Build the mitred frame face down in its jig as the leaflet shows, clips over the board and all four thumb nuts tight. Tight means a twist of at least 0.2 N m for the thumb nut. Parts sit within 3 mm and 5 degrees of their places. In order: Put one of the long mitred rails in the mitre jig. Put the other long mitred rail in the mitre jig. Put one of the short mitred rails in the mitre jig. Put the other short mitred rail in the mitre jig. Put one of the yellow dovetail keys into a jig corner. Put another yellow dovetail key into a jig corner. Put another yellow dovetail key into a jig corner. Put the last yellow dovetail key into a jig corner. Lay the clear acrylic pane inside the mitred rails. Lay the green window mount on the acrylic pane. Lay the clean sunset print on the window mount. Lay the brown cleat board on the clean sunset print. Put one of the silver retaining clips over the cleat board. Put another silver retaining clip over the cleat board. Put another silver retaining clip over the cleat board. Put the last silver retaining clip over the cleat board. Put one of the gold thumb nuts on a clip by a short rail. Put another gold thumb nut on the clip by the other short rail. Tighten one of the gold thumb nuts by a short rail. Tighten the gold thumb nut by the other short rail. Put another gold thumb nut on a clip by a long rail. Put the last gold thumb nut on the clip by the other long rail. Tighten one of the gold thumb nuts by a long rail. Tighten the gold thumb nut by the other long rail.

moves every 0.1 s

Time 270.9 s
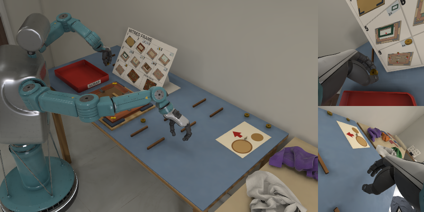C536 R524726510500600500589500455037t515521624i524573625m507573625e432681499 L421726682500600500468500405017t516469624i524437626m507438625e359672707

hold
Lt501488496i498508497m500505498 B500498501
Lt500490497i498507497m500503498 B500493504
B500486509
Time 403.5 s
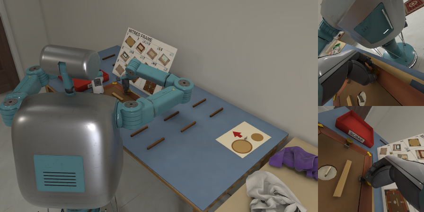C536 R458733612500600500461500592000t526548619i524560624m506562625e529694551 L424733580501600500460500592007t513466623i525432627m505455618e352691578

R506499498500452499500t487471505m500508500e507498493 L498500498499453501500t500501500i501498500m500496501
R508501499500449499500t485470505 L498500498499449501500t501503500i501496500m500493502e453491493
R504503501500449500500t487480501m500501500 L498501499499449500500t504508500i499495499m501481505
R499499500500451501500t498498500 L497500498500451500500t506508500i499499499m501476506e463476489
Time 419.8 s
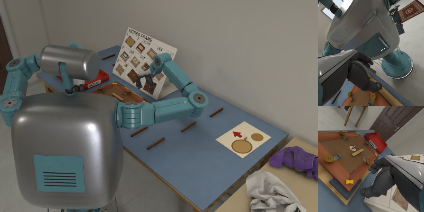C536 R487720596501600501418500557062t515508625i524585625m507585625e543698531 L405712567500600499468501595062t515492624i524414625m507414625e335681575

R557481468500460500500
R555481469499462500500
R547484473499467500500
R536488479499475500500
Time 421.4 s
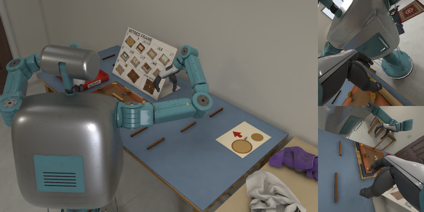C536 R511712583500600500400500504063t515508625i524585625m507585625e546695523 L405712567500600499468501595062t515492624i524414625m507414625e335681575

done
